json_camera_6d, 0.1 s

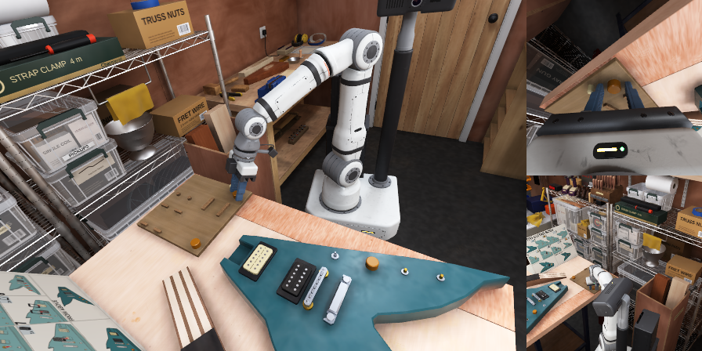R -83 52 821, -22 86 47, 42 52 -74, 38. Base. Camera 561, -13 -78 -61
{"arm": {"position": [-0.083, 0.052, 0.821], "rotation": [0.879, -0.036, 0.476, 0.424, 0.516, -0.744], "gripper": 0.038}, "base": [0.000, 0.000, 0.000]}

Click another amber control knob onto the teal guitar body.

{"arm": {"position": [-0.083, 0.052, 0.821], "rotation": [0.879, -0.036, 0.475, 0.423, 0.517, -0.744], "gripper": 0.000}, "base": [0.000, 0.000, 0.000]}
